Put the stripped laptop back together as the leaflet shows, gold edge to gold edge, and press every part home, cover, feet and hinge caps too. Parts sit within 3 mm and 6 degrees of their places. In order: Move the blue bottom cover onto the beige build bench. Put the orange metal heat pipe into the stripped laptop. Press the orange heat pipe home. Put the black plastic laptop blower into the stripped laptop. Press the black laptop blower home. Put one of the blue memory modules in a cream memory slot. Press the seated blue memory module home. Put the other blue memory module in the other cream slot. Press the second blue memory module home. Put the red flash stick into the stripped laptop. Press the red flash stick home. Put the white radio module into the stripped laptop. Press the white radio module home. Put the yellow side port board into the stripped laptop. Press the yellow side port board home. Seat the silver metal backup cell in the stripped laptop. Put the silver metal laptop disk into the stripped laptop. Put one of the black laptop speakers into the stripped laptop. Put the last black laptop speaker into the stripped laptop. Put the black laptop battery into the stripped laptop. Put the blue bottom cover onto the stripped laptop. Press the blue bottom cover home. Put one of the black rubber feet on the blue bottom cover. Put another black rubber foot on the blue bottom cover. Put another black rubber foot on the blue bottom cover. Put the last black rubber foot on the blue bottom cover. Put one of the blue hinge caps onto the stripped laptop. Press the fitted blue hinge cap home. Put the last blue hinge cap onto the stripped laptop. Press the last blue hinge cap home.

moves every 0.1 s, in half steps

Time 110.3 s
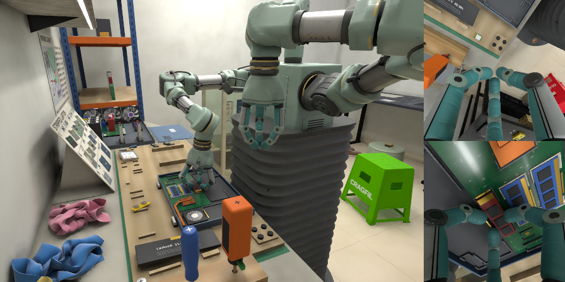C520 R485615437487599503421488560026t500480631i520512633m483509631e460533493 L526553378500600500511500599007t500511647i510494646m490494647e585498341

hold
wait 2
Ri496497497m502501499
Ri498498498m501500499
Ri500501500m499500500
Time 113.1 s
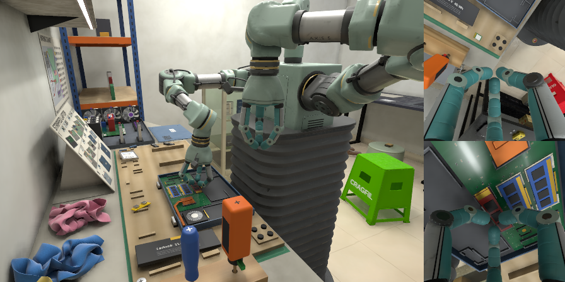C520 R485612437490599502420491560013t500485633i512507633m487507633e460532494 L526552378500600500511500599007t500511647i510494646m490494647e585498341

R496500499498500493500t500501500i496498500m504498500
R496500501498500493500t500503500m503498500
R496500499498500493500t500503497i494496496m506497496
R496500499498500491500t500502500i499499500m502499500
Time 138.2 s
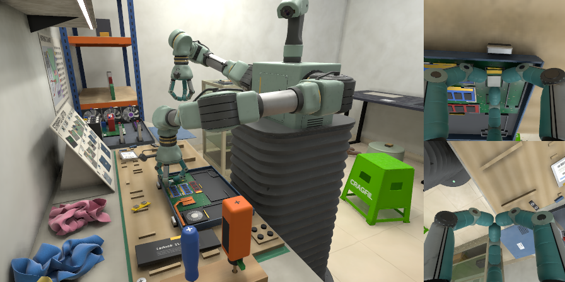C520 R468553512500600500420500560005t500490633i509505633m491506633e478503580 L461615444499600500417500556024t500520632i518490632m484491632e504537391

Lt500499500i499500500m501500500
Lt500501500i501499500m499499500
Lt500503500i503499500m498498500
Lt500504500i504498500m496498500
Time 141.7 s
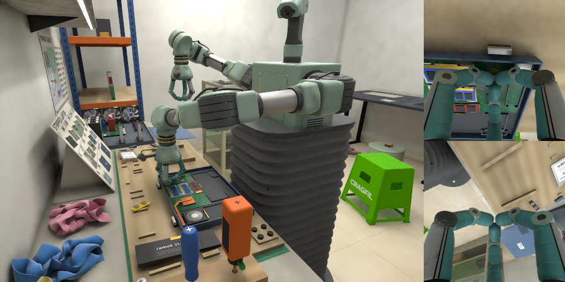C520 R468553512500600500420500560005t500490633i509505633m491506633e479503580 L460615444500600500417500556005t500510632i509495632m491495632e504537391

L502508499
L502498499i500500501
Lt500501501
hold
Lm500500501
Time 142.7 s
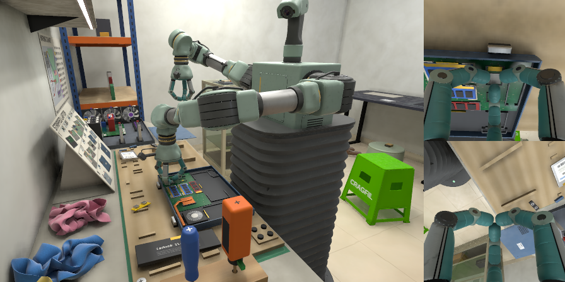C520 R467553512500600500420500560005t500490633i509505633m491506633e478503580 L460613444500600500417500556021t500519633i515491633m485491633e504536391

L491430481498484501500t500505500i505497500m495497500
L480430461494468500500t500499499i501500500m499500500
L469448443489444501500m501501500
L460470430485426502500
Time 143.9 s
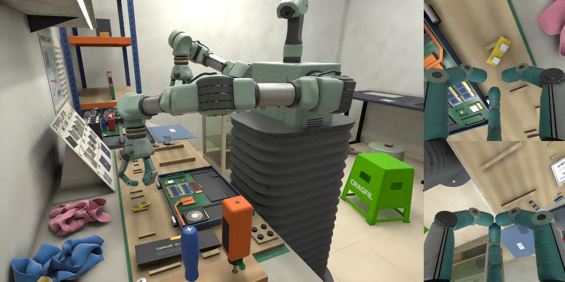C520 R467553512500600500420500560005t500490633i509505633m491506633e479503580 L444602417507598482409500459025t500520632i517490633m482490633e502529396

L503498497
hold
L502498501500500500500
hold
hold
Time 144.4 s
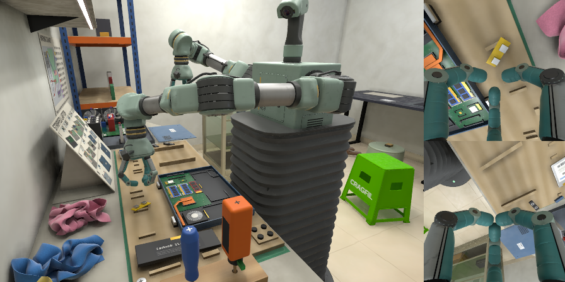C520 R468553512500600500420500560005t500490633i509505633m491506633e479503580 L444602416507598482409499458025t500520632i517490633m482490633e502529396

L504498499
L505502497
L504522495502500501500
L505544491504500501500
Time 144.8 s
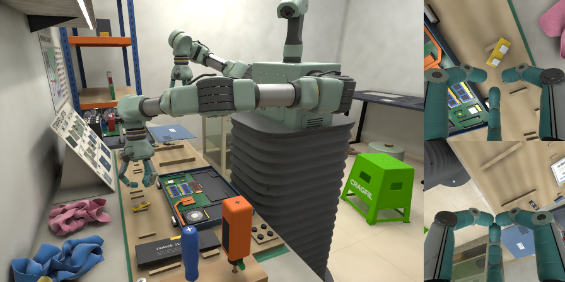C520 R468553512500600500420500560005t500490633i509505633m491506633e479503580 L444604416507598482409499458025t500520632i517490633m482490633e502530396

L504562487
L504568487504500501500
L505558489
L507542492
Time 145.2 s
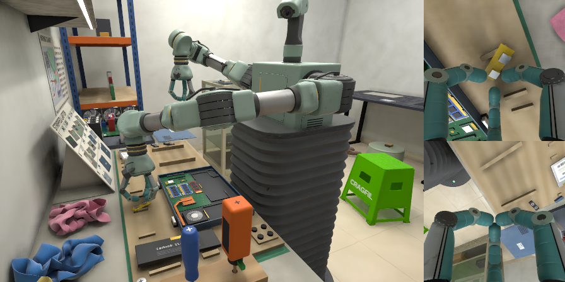C520 R467553512500600500420500560005t500490633i509505633m491506633e479503580 L444615414507598484409500458024t500520632i517490633m482490633e502537395

L506520495
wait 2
L502498499
hold
Lt500496500i496503500m505502500
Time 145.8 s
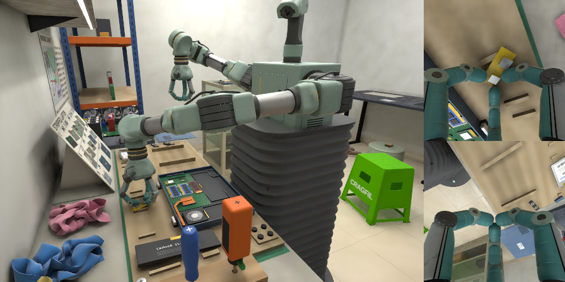C520 R468553512500600500420500560005t500490633i509505633m491506633e479503580 L444617414507598484409500458024t500520632i517490633m482490633e503539395

hold
Lt500496500i496503500m505503500
Lt500496500i495502500m504503500
Lt500496500i495502500m504503500
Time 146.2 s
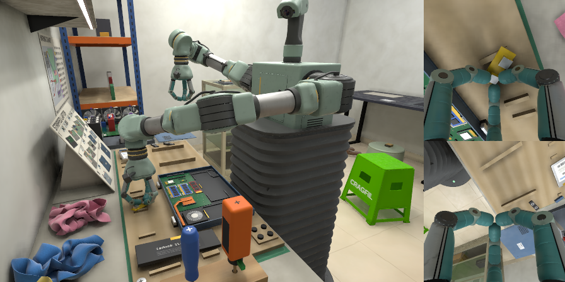C520 R468553512500600500420500560005t500490633i509505633m491506633e479503580 L444617414507598484409500458013t500515633i512493633m488493633e503539395

Lt500501500i495502500m500500499
Lt500499498i498502497m503502497
Lt500497497i496503495m505503495
Li496502496m506503497
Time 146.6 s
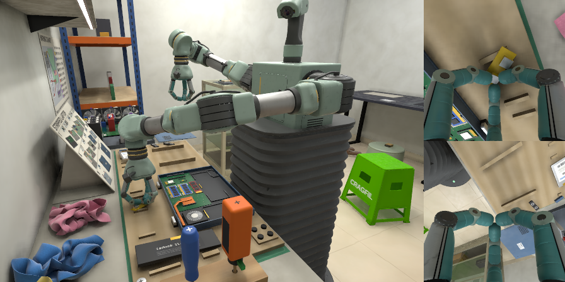C520 R468553512500600500420500560005t500490633i509505633m491506633e479503580 L444617414507598484409500458012t500515632i511494632m488493632e503539395

Lt500496498m506503497
hold
hold
L502472499m505504496
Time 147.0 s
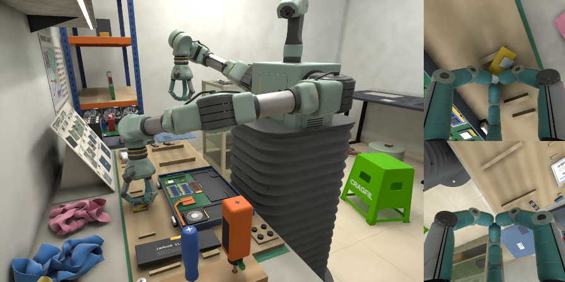C520 R468553512500600500420500560005t500490633i509505633m491506633e479503580 L444617414507598484409500458012t500515632i511494632m488493633e503539395

L506448502502500501500
L512420516502504501500
L525414536504510501500
L540432570508524500500
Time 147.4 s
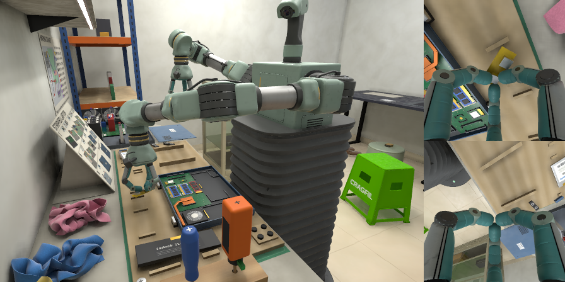C520 R468553512500600500420500560005t500490633i509505633m491506633e479503580 L446606416506599485408500460012t500515632i511494632m488493633e503532393

L555462595512534501500
L565486613514542502500e501500498
L568494618514546502500e496514507
L569498620514546502500e494518515
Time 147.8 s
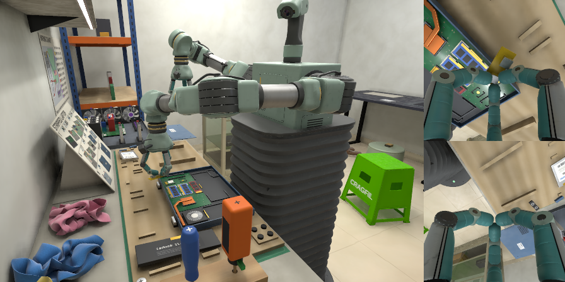C520 R468553512500600500420500560005t500490633i509505633m491506633e479503580 L457602437502600492401501485012t500515632i511494632m488493633e504529391

L567498620515546500500i497501498e491512524
L562510610515542500500e487522530
L555524595513534500500e489528530
L537540565508522500500e493540523
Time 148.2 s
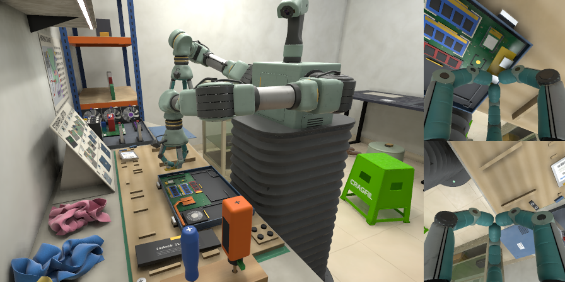C520 R468553512500600500420500560005t500490633i509505633m491506633e478503580 L466605455500600499400500509012t500515632i511494632m488493633e502532396

L521546533
L509536511502504501500
hold
hold
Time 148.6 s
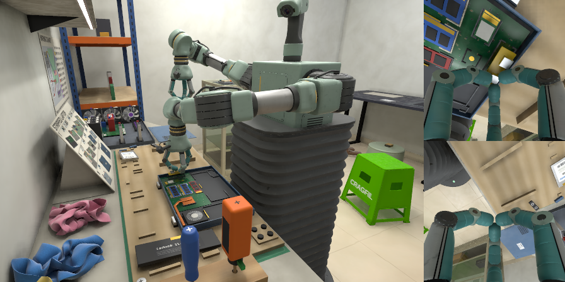C520 R467553512500600500420500560005t500490633i509505633m491506633e478503580 L468611458500600500401500512012t500515632i511494632m488493633e501537398

hold
hold
L502500499
L501504496500502500500
L501508496t500496497i498501499m505505496
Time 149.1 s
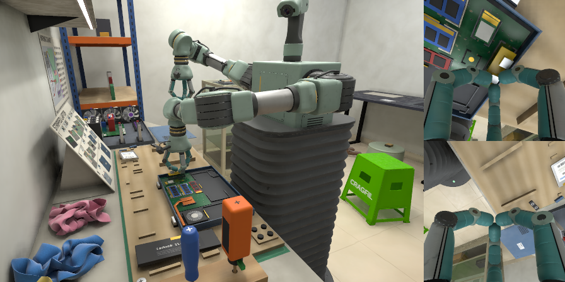C520 R468553512500600500420500560005t500490633i509505633m491506633e478503580 L468611458500600500401500512012t500515632i511494632m488493633e502538398

L503510497
L502510499
L502508499
L502506499
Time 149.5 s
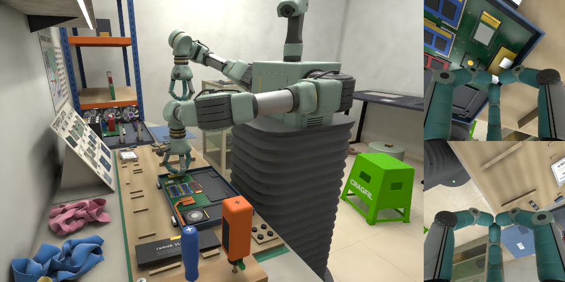C520 R468553512500600500420500560005t500490633i509505633m491506633e478503580 L468613458500600500401500513012t500515632i511494632m488493633e502539398

L502504499
L502504499
L502504501
L504504501
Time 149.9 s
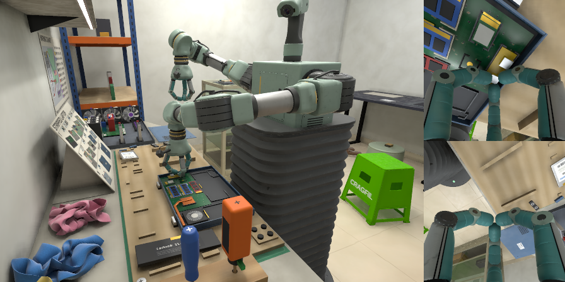C520 R468553512500600500420500560005t500490633i509505633m491506633e478503580 L468614458500600500401500513012t500515632i511494632m488493633e502540398

L504506501t500495497m506506495
L502498499i496502498m507507494
hold
hold
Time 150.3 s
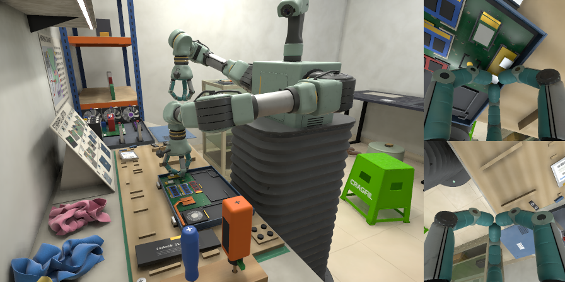C520 R468553512500600500420500560005t500490633i509505633m491506633e478503580 L468614458500600500401500513012t500515632i511494632m488493633e502540398

hold
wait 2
L504498501t500497498i498501499m504504497
Lt500499500i499500500m501500500
Lt500501500i501499500m499499500
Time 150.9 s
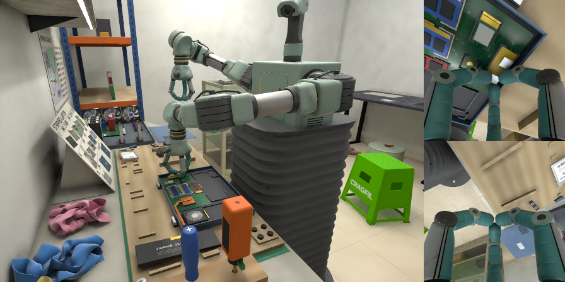C520 R468553512500600500420500560005t500490633i509505633m491506633e478503580 L468614458500600500401500513012t500515632i511494632m488493633e502540398

Lt500503500i503498500m497499500
Lt500504500m497498500
hold
Lm497499501
Lt500502501
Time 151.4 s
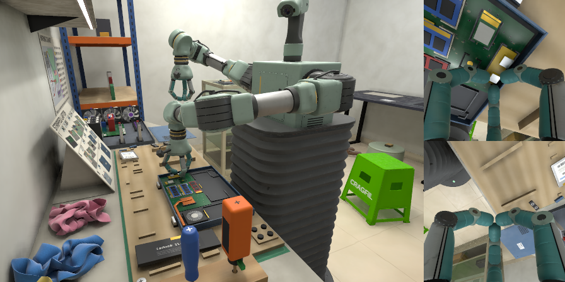C520 R468553512500600500420500560005t500490633i509505633m491506633e478503580 L468614458500600500401500513018t500518631i514492632m486491632e502540398

L501496498t500502501
L501494498
L502488499t500502501m498500500
L502482501t500502501
L502480501m500500499
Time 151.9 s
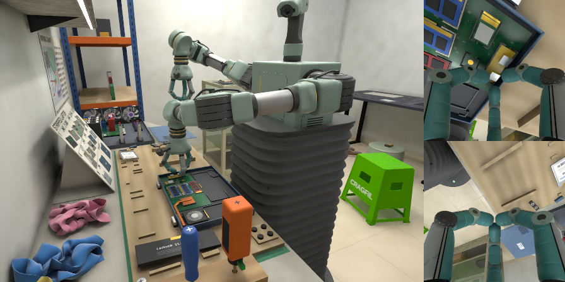C520 R467553512500600500420500560005t500490633i509505633m491506633e478503580 L468612458500600500401500513021t500520633i514492632m484491633e502539398

Lt500499500i502499500m500499500
Lt500498500m501500500
Lm500500501
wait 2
L501498496
L500498494m500500499
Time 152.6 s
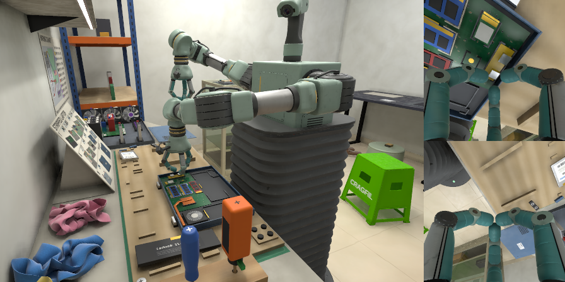C520 R468553512500600500420500560005t500490633i509505633m491506633e478503580 L468611458500600500401500513021t500518633i516491633m484491633e502538398

L496498491
L493498490
L493498490
L493500490
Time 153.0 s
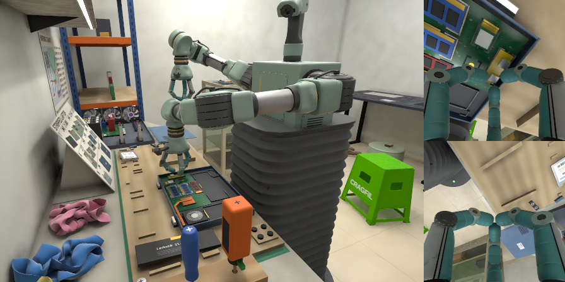C520 R468553512500600500420500560005t500490633i509505633m491506633e478503580 L466611457500600500401500513021t500518633i516491633m484491632e502538397

L495502490
L495504490
L498504493
L501504496
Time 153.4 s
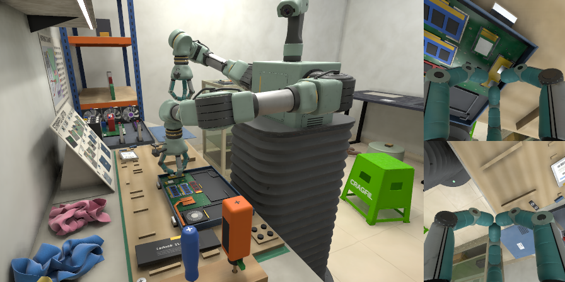C520 R468553512500600500420500560005t500490633i509505633m491506633e478503580 L465612455500600500401500513021t500518633i516491633m484491632e502538397

L502504499
L502506499
L502506499
hold
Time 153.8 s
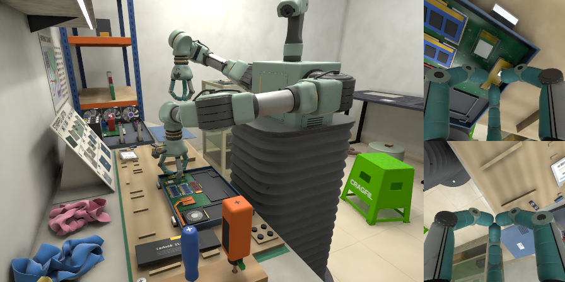C520 R468553512500600500420500560005t500490633i509505633m491506633e478503580 L465614455500600500401500513021t500518633i516491633m484491632e502539397

L502504499
L504506499m500500501
hold
L504504499
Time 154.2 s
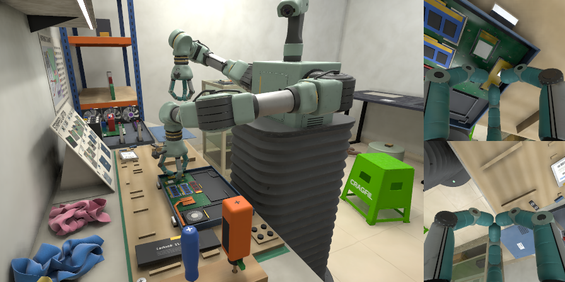C520 R468553512500600500420500560005t500490633i509505633m491506633e478503580 L465614455500600500401500513020t500518632i516491633m485491632e502539397

L502498499
hold
Lt500500501
Lm499500501
hold
Lt500501501
L504494499
L504478499
L504458499
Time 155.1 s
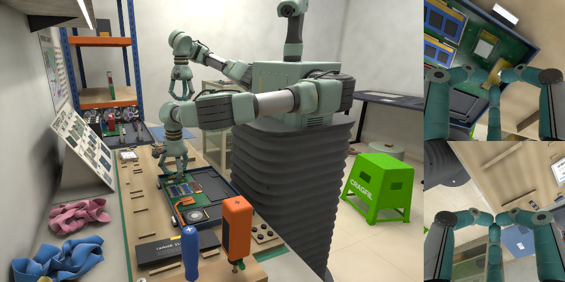C520 R468553512500600500420500560005t500490633i509505633m491506633e478503580 L465614455500600500401500513021t500518633i516491633m484491633e502539397

L502436501
L502428501
L502432499t500500499
L504448499
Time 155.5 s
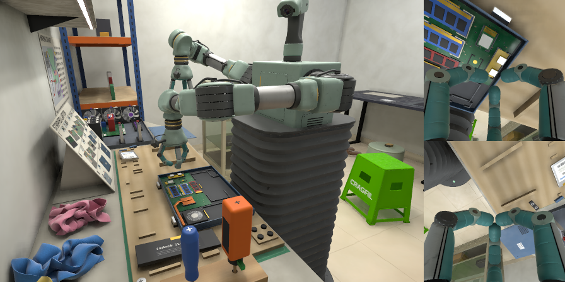C520 R468553512500600500420500560005t500490633i509505633m491506633e478503580 L465602455500600500401500513021t500519633i516491633m484491633e502531396

L502468499
hold
hold
hold
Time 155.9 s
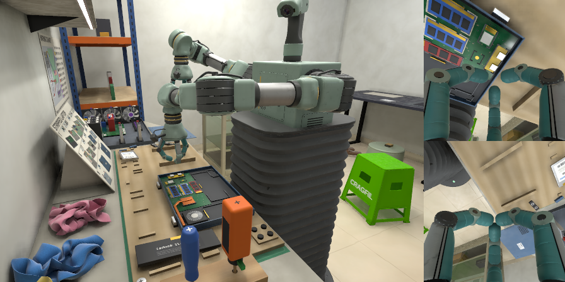C520 R468553512500600500420500560005t500490633i509505633m491506633e478503580 L465599455500600500401500513021t500519632i516491633m484491633e502529396

hold
Lt500504504i503498504m497498503
Lt500519513i517490513m483490512
Lt500540516i537478516m463478516
Lt500553509i546473509m455474509
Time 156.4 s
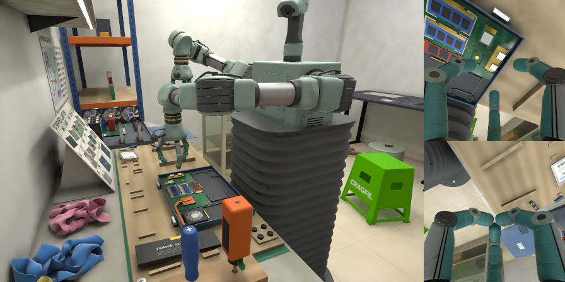C520 R468553512500600500420500560005t500490633i509505633m491506633e478503580 L465599455500600500401500513082t500549648i542476649m458476649e502529396

Lt500538502i538478501m463478501
Lt500523497i521488497m479488497
hold
hold
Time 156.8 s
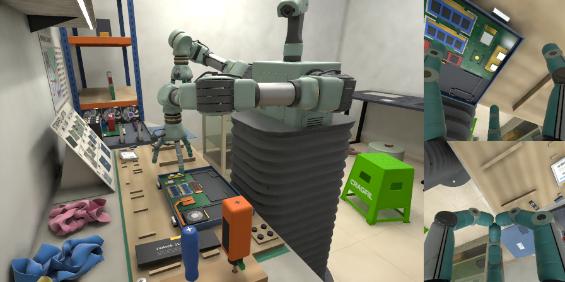C520 R468553512500600500420500560005t500490633i509505633m491506633e478503580 L465599455500600500401500513142t500581647i571459647m430459647e502529396

L504498487499502502500t500499500i499500500m501501500
L503498470499504502500t500486500i492505500m508505500
L503496449500506500500t500487500i490506500m510506500
L501496434500508500500t500490499i492505499m509505499
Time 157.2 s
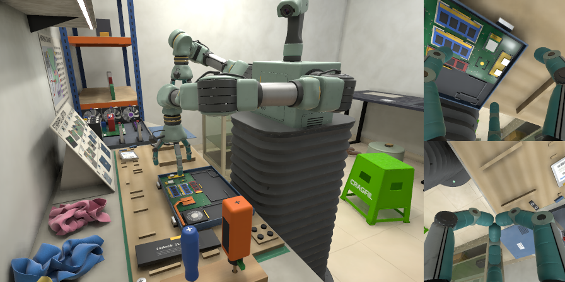C520 R468553512500600500420500560005t500490633i509505633m491506633e478503580 L465599451500600500401500515128t500570647i563464648m437464647e503528393

L502496423500510500500t500495499i492505499m508505499
L500496415500512500500t500496500i491505500m509505500
L499496410500512500500t500496500i491505500m510506500
L500496408500512500500t500494500i490506500m510506500
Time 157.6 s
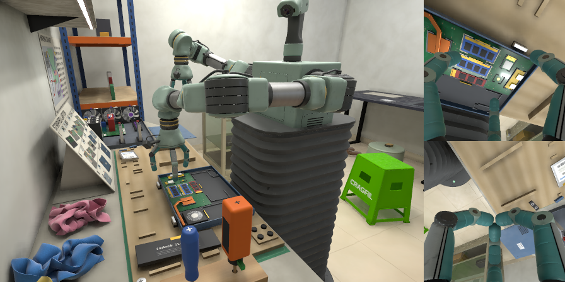C520 R468553512500600500420500560005t500490633i509505633m491506633e478503580 L464598437500600500402500521107t500564647i553470647m448470647e508527383

L502496409500512500500t500492500i491505500m510506500
L502496409500512500500t500492500i490506500m510506500
L502496409500512500500t500492500i490506500m510506500
L500496408499512502500t500492500i490506500m510506500
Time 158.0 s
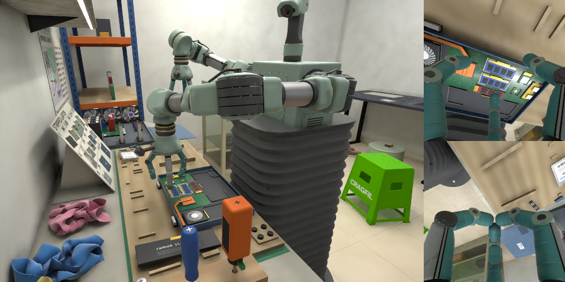C520 R468553512500600500420500560005t500490633i509505633m491506633e478503580 L464598421500600500404500528082t500554647i541477647m460477647e514526373

L500496408500512500500t500492500i489506500m511506500
L502496409500512500500t500490500i489506500m511506500
L502496409500510500500t500488500i489506500m511506500
L502496409498510501500t500488500i489507500m511506500
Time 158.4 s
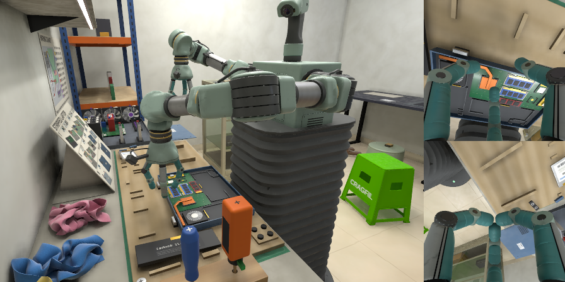C520 R468553512500600500420500560005t500490633i509505633m491506633e478503580 L464598406500600500406500535054t500542647i528484647m473485647e520524365

L500496408498512501500t500488500i489507500m511506500
L500496408500512500500t500488500i494503500m505503500
L500494408500512500500t500488500i494503499m505503499
L502496409500512500500t500488500
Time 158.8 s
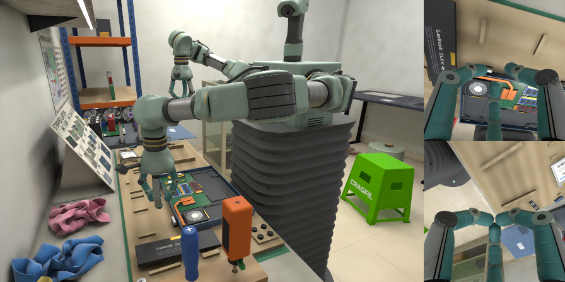C520 R468553512500600500420500560005t500490633i509505633m491506633e478503580 L463598388500600500409500542027t500524647i517490647m483490647e526524360

L502496409500512500500t500493497i488507495m512507495
L502496409500512500500t500497500i498501500m501501500
L502496409500512500500t500494498i494504497m506503497
L502496409499512502500t500485494i486508491m514508491
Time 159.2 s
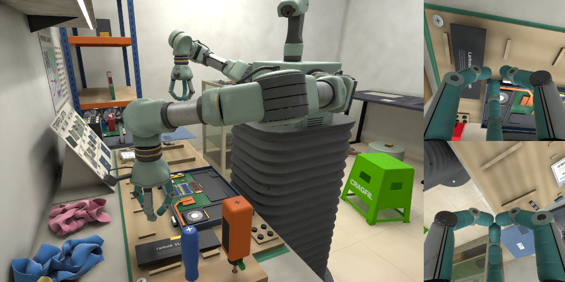C520 R468553512500600500420500560005t500490633i509505633m491506633e478503580 L463597372500600500413500549010t500515645i510494644m490494644e530523356

L501496411499512502500t500499500i501500500m500500501
L499496410499512502500t500505503i508495504m492495504
L499496410498512499500
L501496411498510499500m495497502
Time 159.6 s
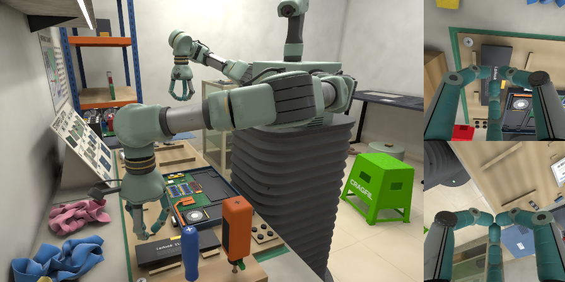C520 R468553511500600500420500560005t500490633i509505633m491506633e478503580 L462597357500600500416500555017t500517646i514492646m486492646e532524354

L501496417498510499500i502499501
L502496428500510500500
L502496444
L502496459499506502500
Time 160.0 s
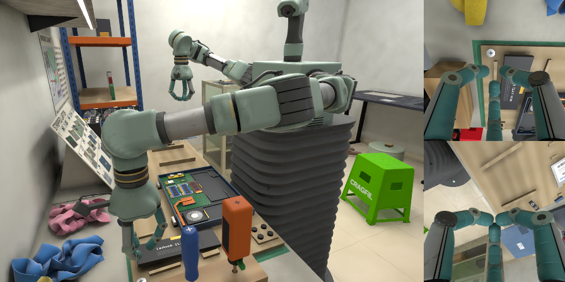C520 R468553511500600500420500560005t500490633i509505633m491506633e478503580 L462597345500600500419500559019t500517646i515491646m485491646e532525354

L503496476
hold
L503498497
L502498501
hold
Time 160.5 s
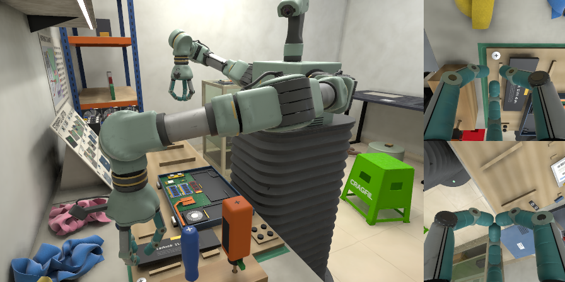C520 R468553511500600500420500560005t500490633i509505633m491506633e479503580 L462597342499600500420499560019t500517646i515491646m485491646e532525354

hold
hold
L503498503
L503498505
hold
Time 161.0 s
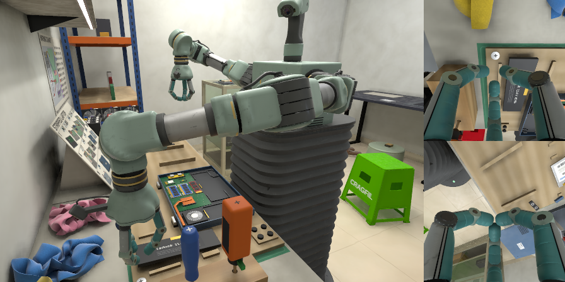C520 R468553511500600500420500560005t500490633i509505633m491506633e479503580 L462597343499600500420500560019t500517646i515491646m485491646e532526354

hold
hold
L502514501500504500500t500503500i502499500m497499500
L502532501501508498500
L502556501501512498500i502499500m498499500
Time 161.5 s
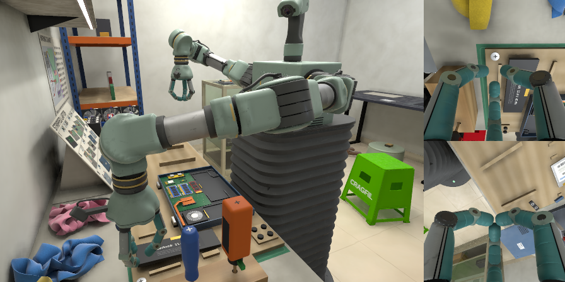C520 R468553512500600500420500560005t500490633i509505633m491506633e478503580 L462598343499600500421500561021t500519646i516491646m484491646e531527355

L499568502501514498500
L500566500500514500500
L501556502500512500500
L504540501
